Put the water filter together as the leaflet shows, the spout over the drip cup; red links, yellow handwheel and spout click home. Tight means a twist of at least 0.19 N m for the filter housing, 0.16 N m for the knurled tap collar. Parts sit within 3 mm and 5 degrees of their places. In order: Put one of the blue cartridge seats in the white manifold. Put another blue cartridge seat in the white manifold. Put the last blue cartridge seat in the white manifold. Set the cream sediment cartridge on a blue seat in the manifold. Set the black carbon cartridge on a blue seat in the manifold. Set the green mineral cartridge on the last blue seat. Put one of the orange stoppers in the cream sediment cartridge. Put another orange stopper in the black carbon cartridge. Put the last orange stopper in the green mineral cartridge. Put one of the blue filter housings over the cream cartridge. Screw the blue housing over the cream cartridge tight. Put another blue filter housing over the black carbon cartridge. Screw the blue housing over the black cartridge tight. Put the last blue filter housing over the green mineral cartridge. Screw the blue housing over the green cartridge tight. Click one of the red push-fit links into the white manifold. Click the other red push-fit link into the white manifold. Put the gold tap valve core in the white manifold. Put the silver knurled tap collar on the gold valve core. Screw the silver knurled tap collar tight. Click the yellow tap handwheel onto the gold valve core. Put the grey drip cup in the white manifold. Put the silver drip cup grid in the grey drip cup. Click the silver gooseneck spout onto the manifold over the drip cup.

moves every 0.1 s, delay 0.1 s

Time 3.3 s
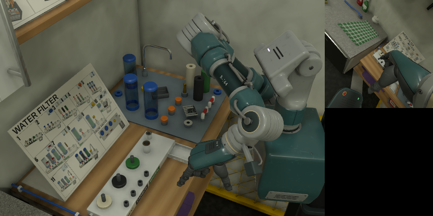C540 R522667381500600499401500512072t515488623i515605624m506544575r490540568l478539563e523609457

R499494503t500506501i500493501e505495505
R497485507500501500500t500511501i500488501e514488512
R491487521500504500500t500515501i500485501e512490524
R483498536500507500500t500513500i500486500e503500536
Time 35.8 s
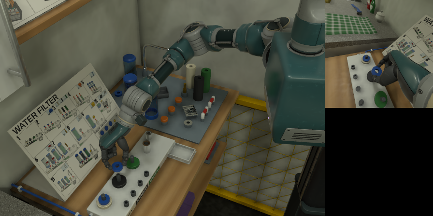C540 R460713434511595471406500465017t515523625i515568626m507544565r490542557l479541552e528645519

R501507499i501492498
hold
hold
hold
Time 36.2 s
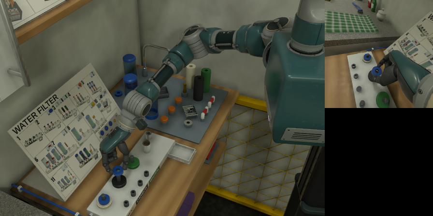C540 R460715434511595471406500465018t515523625i515567625m507544565r490542558l479541552e528646518

hold
hold
hold
R500500500
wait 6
R501505499
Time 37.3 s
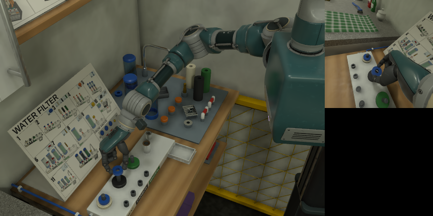C540 R459715435511595471406500465018t515523625i515567625m507544565r490542558l479541552e528646518

R501510499
R501512499
R501510498500500501500
R501513498
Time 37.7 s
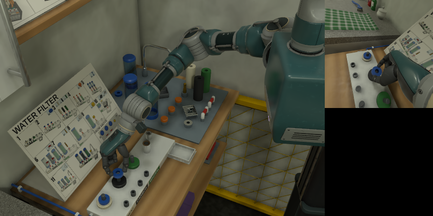C540 R459719435511595471406500465018t515523625i515567625m507544565r490542558l479541552e528648518

R501516498
R501516499
R501511500
R501505499
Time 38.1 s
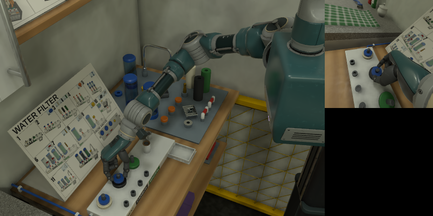C540 R459725435511595471406500465018t515523625i515567625m507544565r490542558l479541552e528651516

hold
hold
hold
R501500499500499500500t500504499i501497499
R501499499t501500500i500499500
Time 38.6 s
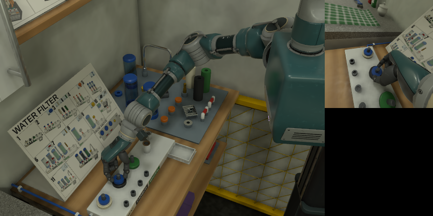C540 R459726435511595471406500465018t515523625i515567625m507544565r490542558l479541552e528652516

R501499499500499500500t500499500i500501500
R501497499t500498500i500501500
R501488499t500498500i500502500
R501477499t500497500i500503500e497485507
